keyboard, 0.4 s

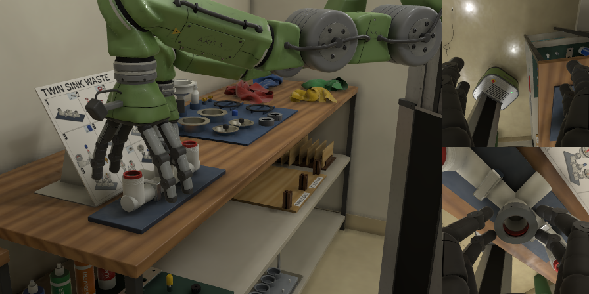R -135 391 1150, 0 100 0, -33 0 94, 54, tips 18 -35 146, 18 35 146, -18 35 146, -18 -36 146. L -119 280 716, 0 100 0, -82 0 57, 126, tips 18 74 147, 18 -74 147, -18 -74 147, -18 74 147. Base. Camera 492, 0 31 95, 100 0 0

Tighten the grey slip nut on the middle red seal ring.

R> q27 x7 thumb 0 4 0 index 0 -4 0 middle 0 -5 0 ring 0 5 0
